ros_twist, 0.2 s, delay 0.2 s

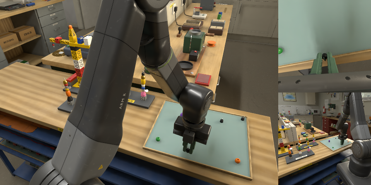R 451 -103 45, 0 0 -100, 15 -99 0, 12. Base. Camera -19 -256 624, 64 50 -58, 60 -80 -3

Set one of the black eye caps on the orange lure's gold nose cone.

twist: {linear: {x: -0.024, y: 0.221, z: 0.087}, angular: {x: -0.01, y: 0.01, z: 0.50}}
gripper: {position: 0.000}
cmd_vel: {linear: {x: 0.000, y: 0.000}, angular: {z: 0.00}}
